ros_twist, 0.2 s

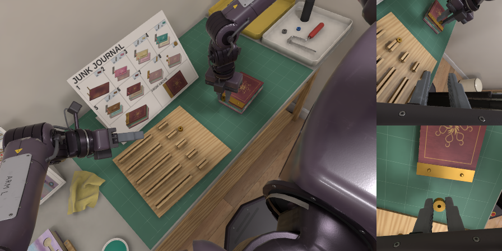R 444 -194 98, 0 1 -100, -98 -22 0, 18. L 496 133 250, -32 -76 -57, -71 -21 67, 26. Base. Camera 118 250 831, 41 -33 -85, -77 -63 -13

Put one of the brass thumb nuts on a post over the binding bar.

right_twist: {linear: {x: -0.090, y: -0.108, z: 0.000}, angular: {x: 0.01, y: -0.01, z: 0.68}}
right_gripper: {position: 0.000}
left_twist: {linear: {x: 0.000, y: -0.002, z: 0.000}, angular: {x: 0.00, y: 0.00, z: 0.00}}
left_gripper: {position: 0.026}
cmd_vel: {linear: {x: 0.000, y: 0.000}, angular: {z: 0.00}}
